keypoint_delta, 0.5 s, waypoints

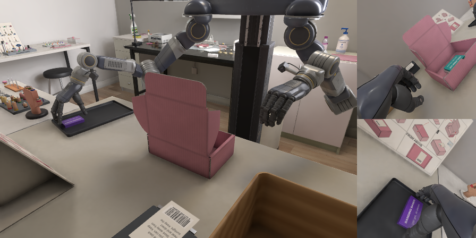R -446 427 898, 0 100 0, -72 1 -69, 93, tips 15 -7 124, 21 101 126, 4 101 125, -13 100 122, -27 98 106. L 253 328 630, -36 91 -22, 77 42 48, 15, tips 15 -32 125, 21 -62 126, 4 -62 125, -12 -63 121, -28 -65 109. Base. Camera 1242, -1 45 89, 100 2 0

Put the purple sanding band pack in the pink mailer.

R501515500495501496502501502t500501500i500499500m500499500r500500500l500502499 L500500500500500500500500500t500500500i500500500r500500500l500500500 B500500500
